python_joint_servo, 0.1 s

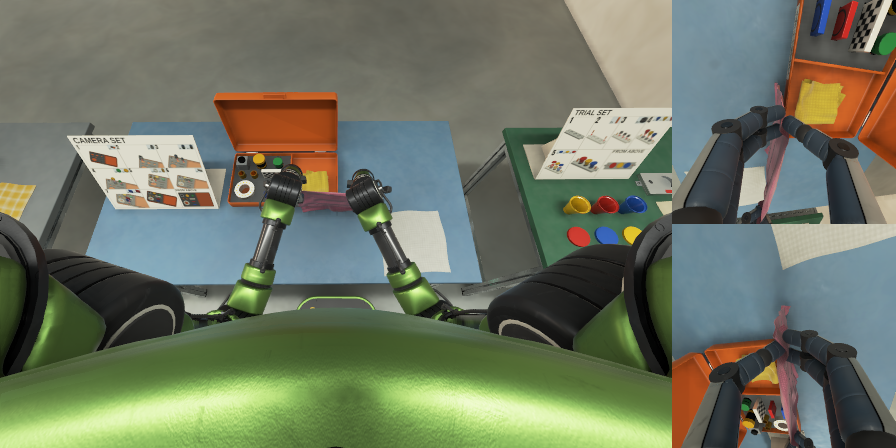R joints -27 -7 111 -27 -62 -145, 487 -79 179, 16 -1 -99, -98 9 -16, 0, tips 0 -7 142, 12 7 145, -12 6 145. L joints -16 -8 113 -16 -58 -157, 502 128 180, 16 -1 -99, 99 5 16, 0, tips 0 7 143, 12 -7 145, -12 -7 145. Torso joints 823. Base. Head 0 69. Camera 89 0 953, 36 0 -93, 0 -100 0
right.servo_j([-0.465, -0.119, 1.945, -0.464, -1.088, -2.528])
right.gripper.move(0.000)
right.move_thumb(0.000, -0.007, 0.142)
right.move_index(0.012, 0.007, 0.145)
right.move_middle(-0.012, 0.006, 0.145)
left.servo_j([-0.288, -0.136, 1.965, -0.284, -1.008, -2.747])
left.gripper.move(0.000)
left.move_thumb(0.000, 0.007, 0.143)
left.move_index(0.012, -0.007, 0.145)
left.move_middle(-0.012, -0.007, 0.145)
torso.move(0.823)
base.move(0.000, 0.000, 0.000)
head.move(0.000, 1.199)

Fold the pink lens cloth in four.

right.servo_j([-0.483, -0.145, 1.946, -0.460, -1.104, -2.511])
right.move_thumb(0.000, -0.001, 0.140)
right.move_index(0.012, 0.001, 0.143)
right.move_middle(-0.012, 0.001, 0.143)
left.servo_j([-0.294, -0.167, 1.969, -0.278, -1.019, -2.741])
left.move_thumb(0.000, -0.001, 0.140)
left.move_index(0.012, 0.000, 0.142)
left.move_middle(-0.012, -0.002, 0.143)
head.move(0.000, 1.197)
